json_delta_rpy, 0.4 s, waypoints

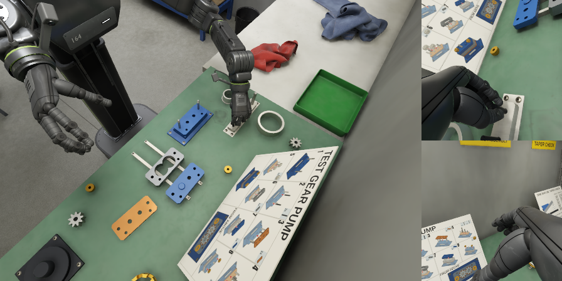R 541 -250 374, 69 33 -65, 57 -79 21, 81, tips 13 -10 103, 18 89 104, 3 90 105, -11 90 102, -24 88 86. L 643 103 50, 0 0 -100, -70 71 0, 2, tips 13 -30 104, 20 -45 106, 6 -44 105, -8 -34 55, -17 -33 50. Base. Camera 807 -302 690, -25 40 -88, 80 60 4

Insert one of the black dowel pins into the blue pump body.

{"right": {"position": {"x": -0.1, "y": 0.1, "z": 0.1}}, "left": {"position": {"x": 0.2, "y": -0.2, "z": 9.9}, "grip": 0.00, "thumb": {"thumb_x": 0.1, "thumb_y": -2.9, "thumb_z": -0.7}, "index": {"index_x": -0.2, "index_y": -0.1, "index_z": -0.3}, "middle": {"middle_x": -0.1, "middle_y": 1.9, "middle_z": -0.4}, "ring": {"ring_x": 0.0, "ring_y": 0.0, "ring_z": -2.0}, "little": {"little_x": 0.0, "little_y": 0.0, "little_z": -1.5}}, "base": {"forward": 0.1, "left": 0.0, "turn_left": 0.0}}
